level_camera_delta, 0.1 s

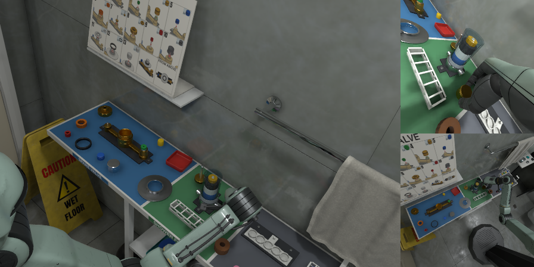R 203 956 730, 0 100 0, 18 0 98, 17, tips 20 31 148, 20 81 150, 8 52 84, -14 48 75. Camera 988, 8 64 76, 99 -12 0

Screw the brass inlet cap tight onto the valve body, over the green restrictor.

R476474495500503499485t502523494i503478494m500500496r500500498
